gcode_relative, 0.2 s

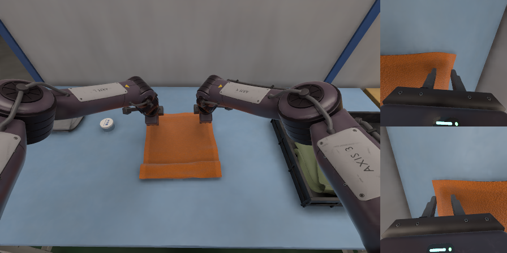R 729 -56 42, 50 3 -86, -86 -5 -51, 36. L 719 154 40, 50 2 -86, 86 5 50, 36. Base. Head 0 49. Camera 137 1 646, 65 0 -76, 0 -100 0

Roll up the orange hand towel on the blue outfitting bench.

T1 G91 G1 X0.4 Y0.6 Z2.7 A-0.1 B0.9 C0.0 S38.3
T2 G91 G1 X0.9 Y-0.3 Z3.6 A0.0 B0.9 C0.1 S37.6
